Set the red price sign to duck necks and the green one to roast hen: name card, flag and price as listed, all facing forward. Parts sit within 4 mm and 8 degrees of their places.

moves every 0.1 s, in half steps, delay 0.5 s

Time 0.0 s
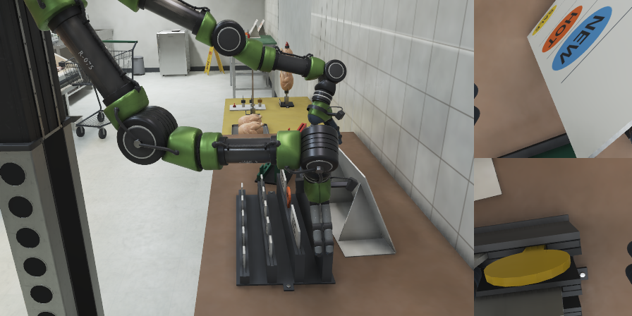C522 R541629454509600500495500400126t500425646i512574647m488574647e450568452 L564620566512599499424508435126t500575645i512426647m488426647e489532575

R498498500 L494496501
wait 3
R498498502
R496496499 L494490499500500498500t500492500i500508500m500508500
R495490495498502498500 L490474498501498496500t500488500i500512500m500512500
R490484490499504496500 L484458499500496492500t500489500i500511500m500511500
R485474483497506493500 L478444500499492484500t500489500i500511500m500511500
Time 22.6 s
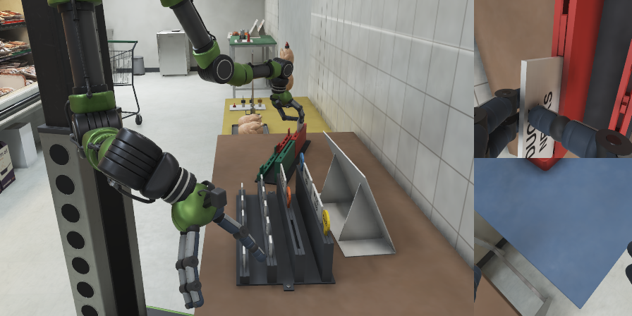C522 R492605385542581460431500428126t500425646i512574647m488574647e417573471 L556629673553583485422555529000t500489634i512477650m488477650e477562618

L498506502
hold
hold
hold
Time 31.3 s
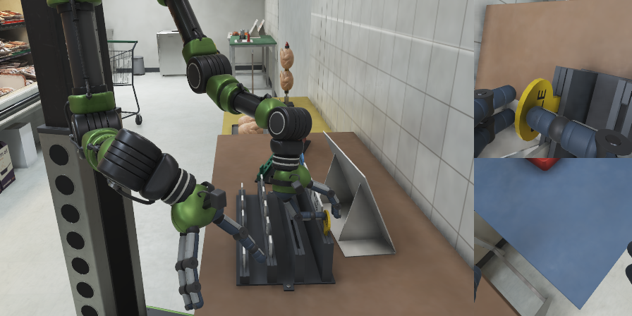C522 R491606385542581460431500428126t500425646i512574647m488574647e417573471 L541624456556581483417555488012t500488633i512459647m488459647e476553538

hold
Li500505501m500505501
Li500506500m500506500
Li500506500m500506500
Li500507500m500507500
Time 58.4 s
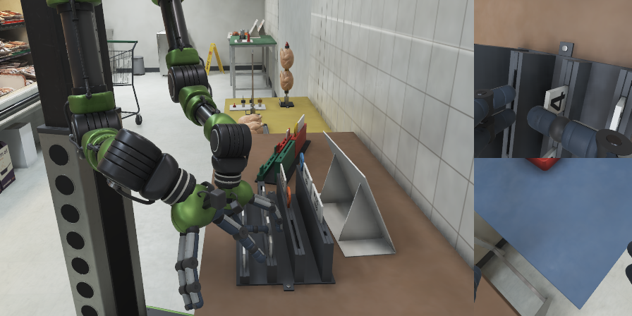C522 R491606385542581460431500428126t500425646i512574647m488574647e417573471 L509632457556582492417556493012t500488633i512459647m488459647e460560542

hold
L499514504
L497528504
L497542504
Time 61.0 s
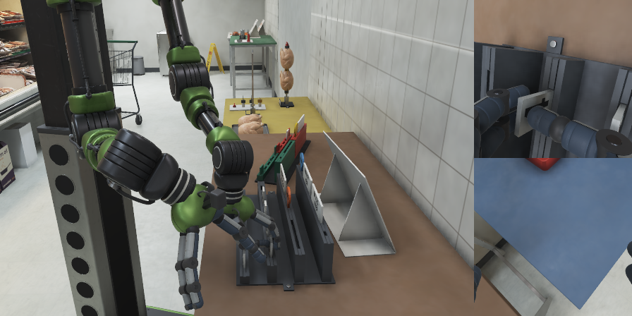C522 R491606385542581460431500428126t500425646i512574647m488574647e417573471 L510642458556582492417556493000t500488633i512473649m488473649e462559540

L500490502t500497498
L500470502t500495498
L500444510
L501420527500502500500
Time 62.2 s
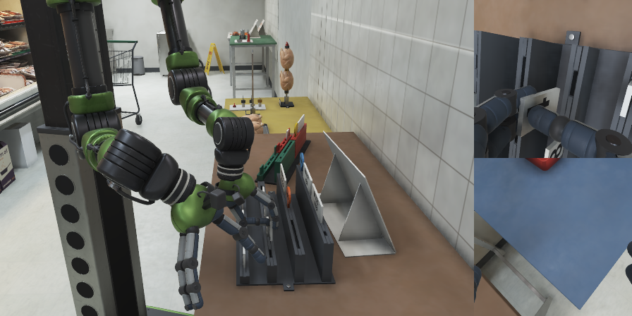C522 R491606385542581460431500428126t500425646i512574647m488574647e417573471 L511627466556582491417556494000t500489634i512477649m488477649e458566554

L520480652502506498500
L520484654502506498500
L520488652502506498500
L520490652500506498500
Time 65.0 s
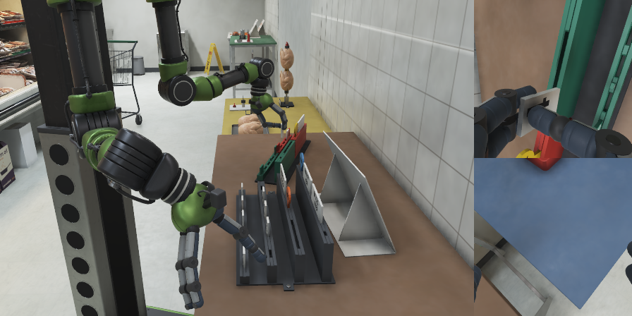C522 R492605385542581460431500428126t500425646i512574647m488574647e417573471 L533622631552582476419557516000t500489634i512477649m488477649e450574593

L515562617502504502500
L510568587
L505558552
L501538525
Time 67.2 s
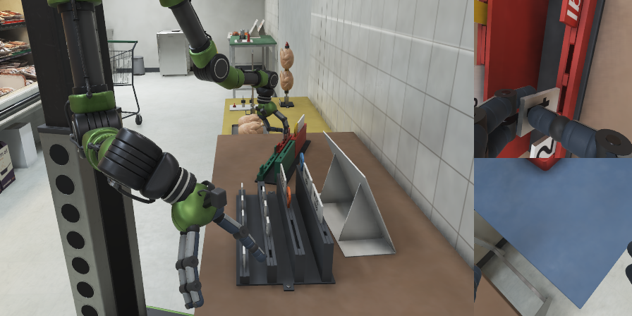C522 R492605385542581460431500428126t500425646i512574647m488574647e417573471 L540642674550582473420556521000t500489634i512477649m488477649e472562622

L498516500502500498500
L498508498
hold
L498500498500500500500
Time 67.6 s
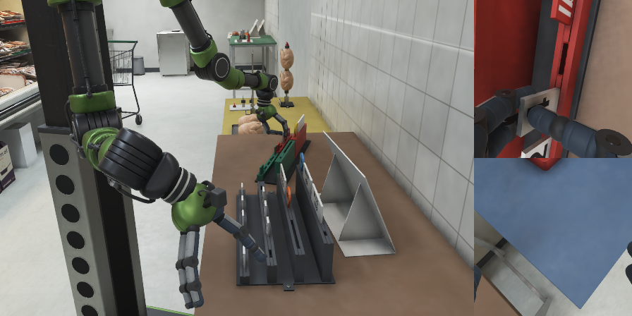C522 R492605385542581460431500428126t500425646i512574647m488574647e417573471 L539646674550582473420556521000t500489634i512477649m488476649e473561623

hold
hold
hold
Lt500500499i500492501m500492501
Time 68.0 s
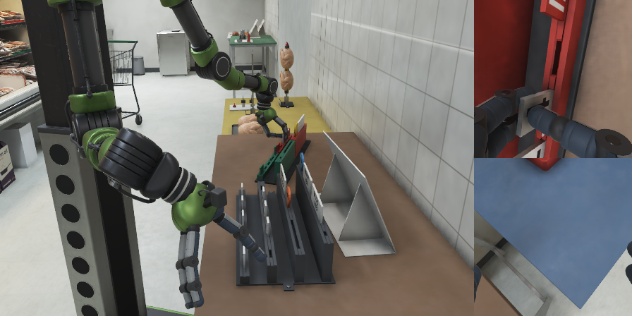C522 R492605385542581460431500428126t500425646i512574647m488574647e417573471 L540648674550582474420556522000t500489634i512477649m488476649e473561623

Lt500500498i500491501m500491501
Lt500500497i500490501m500490501
Lt500500499i500494500m500494500
Lt500500501i500496499m500496499
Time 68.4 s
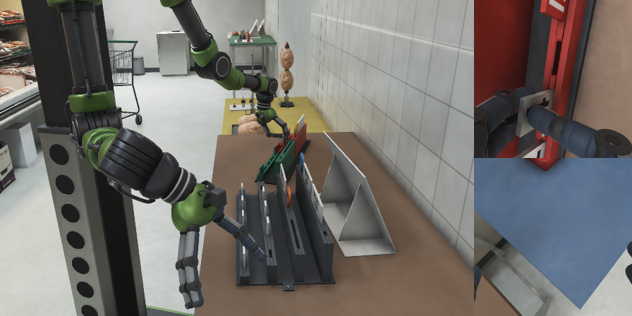C522 R492605385542581460431500428126t500425646i512574647m488574647e417573471 L540649674550582474420556522000t500488634i512476649m488476649e473561624

Li500496499m500496499
Li500496498m500496498
Li500496498m500496498
Li500496498m500496498
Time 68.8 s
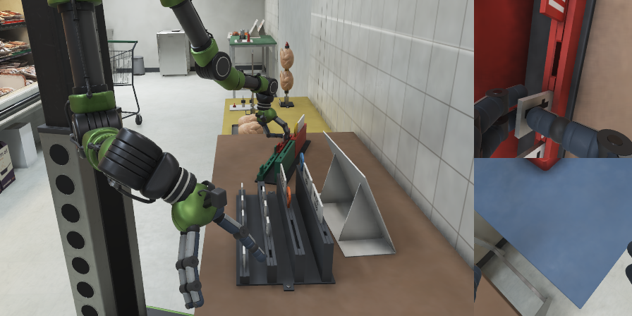C522 R492605385542581460431500428126t500425646i512574647m488574647e417573471 L540649674550582474420556522004t500488631i512467651m488467650e474561624

Li500496498m500496498
hold
hold
hold
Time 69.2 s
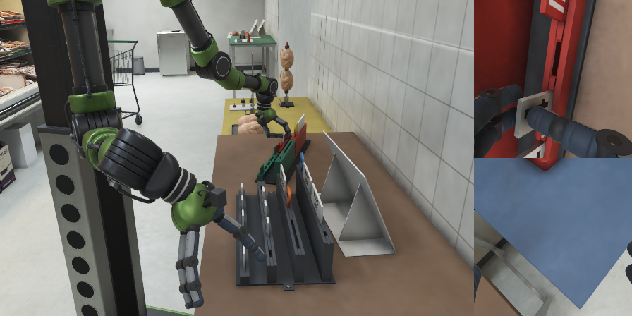C522 R492605385542581460431500428126t500425646i512574647m488574647e417573471 L540649674550582474420556522008t500488633i512463649m488463648e474561624

L494478501
L490458500
L487436493
L484424479
L476424445500498500500
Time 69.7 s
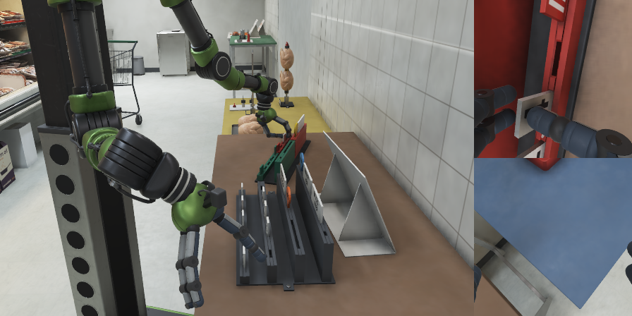C522 R492605385542581460431500428126t500425646i512574647m488574647e417573471 L540649674550582474420556522012t500488633i512459647m488459646e474561624

L468432411502496500500
L459448380502496502500
L456462366502494502500
L455474359500494500500
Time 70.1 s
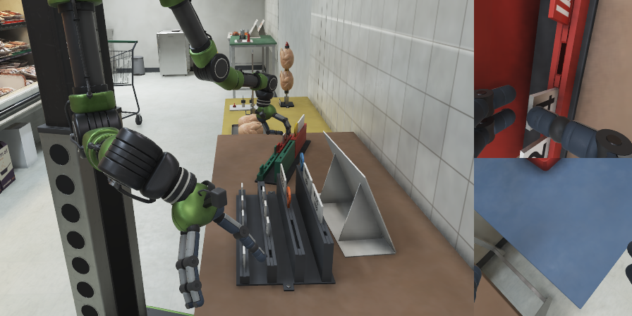C522 R492605385542581460431500428126t500425646i512574647m488574647e417573471 L539643674550582474420556522012t500488633i512459647m488459646e470564620

L454482357500492500500
L454488357500492500500
L454490357502492500500
L456492357502492500500
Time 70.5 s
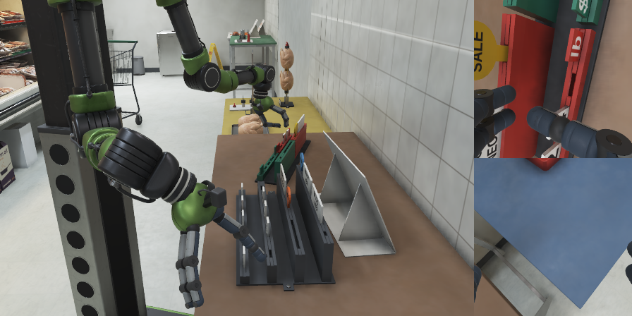C522 R492605385542581460431499428126t500425646i512574647m488574647e417573471 L534632661550583476419555521012t500488633i512459647m488459646e460571605

L456494357502490498500
L453496359502490498500
L453496359502488498500
L453496361502488498500
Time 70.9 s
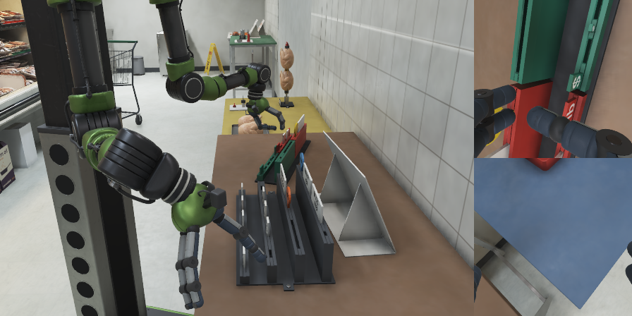C522 R492605385542581460431500428126t500425646i512574647m488574647e417573471 L528630638551584479418554518012t500488633i512459647m488459646e446574590

L453496361502488500500
L453496361502488498500
L451498361502488498500
L451498361502488498500
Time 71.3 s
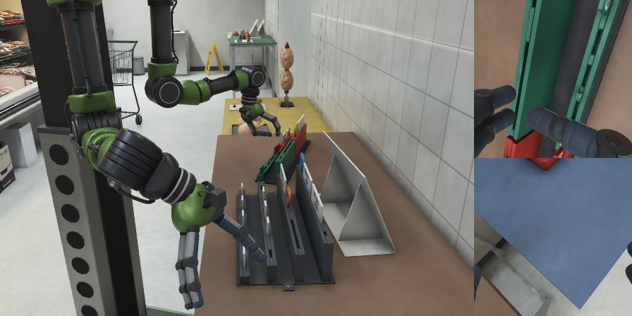C522 R492605385542581460431500428126t500425646i512574647m488574647e417573471 L521629615552584484417554514012t500488633i512459647m488459646e429573580

L451498361500490498500
L451500361500490500500
L451502361500490500500
L451504359500492498500
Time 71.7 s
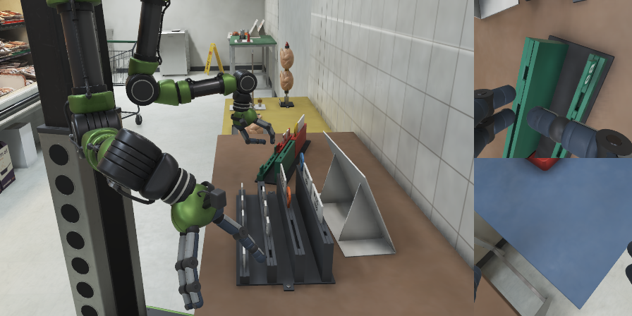C522 R491605385542581460431500428126t500425646i512574647m488574647e417573471 L514628593553584490416553510012t500488633i512459647m488459646e413569584

L451508359500492498500
L451512359500494498500
L451518359500494500500
L453526361500494500500
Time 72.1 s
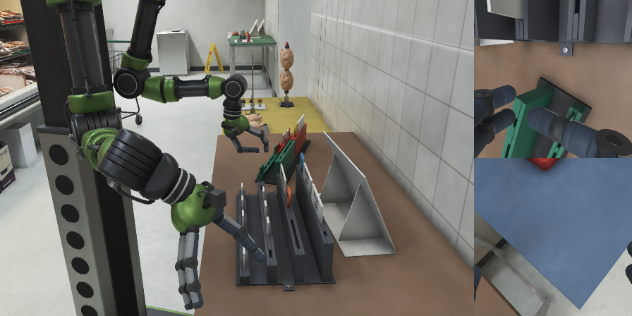C522 R491605385542581460431500428126t500425646i512574647m488574647e417573471 L507628571554584495416554505012t500488633i512459647m488459646e410567599

L455536370
L463548393498496498500
L472552423
L482542456
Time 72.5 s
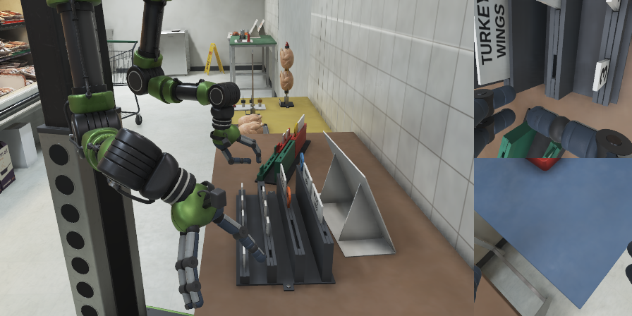C522 R491605385542581460431500428126t500425646i512574647m488574647e417573471 L500629549555583499417555502012t500488633i512459647m488459646e422570608

hold
L497510493
hold
hold
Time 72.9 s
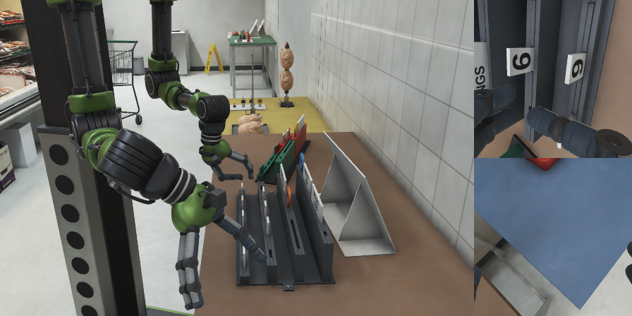C522 R492606385542582460431500428126t500425646i512574647m488574647e417573471 L494635529556583501417556500012t500488633i512459647m488459646e434572602

hold
hold
hold
hold
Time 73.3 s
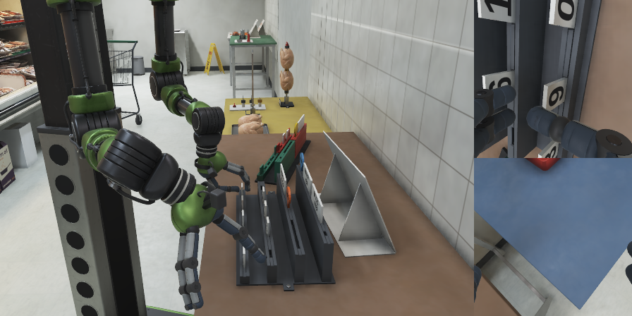C522 R491605385542581460431500428126t500425646i512574647m488574647e417573471 L492639525556583501417556499012t500488633i512459647m488459646e435573601

L497498504
hold
hold
hold
L500514502
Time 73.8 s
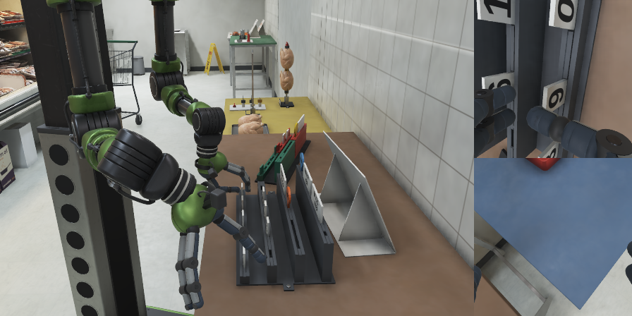C522 R491605385542581460431500428126t500425646i512574647m488574647e417573471 L492639525556583500417556499012t500488633i512459647m488459646e435573601

L500530502
L499542504
L499546504
L504542503
L506534503
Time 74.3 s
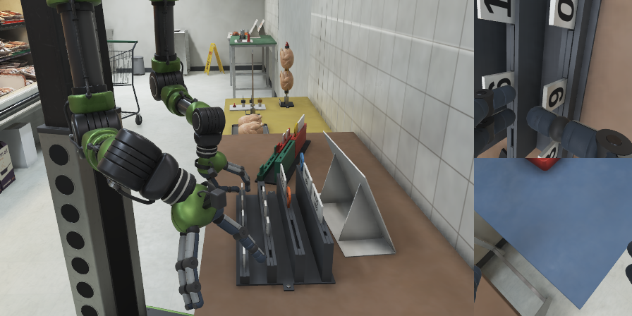C522 R492606385542581460431500428126t500425646i512574647m488574647e417573471 L492640525556583500417556499012t500488633i512459647m488459646e435573601

L506522503
hold
hold
L498500502
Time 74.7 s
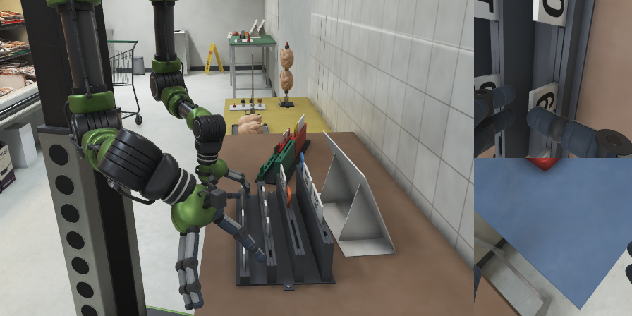C522 R492605385542581460431500428126t500425646i512574647m488574647e417573471 L492647525556583501417556499012t500488633i512459647m488459646e436573600

hold
hold
Li500507500m500507500
Li500504502m500504502
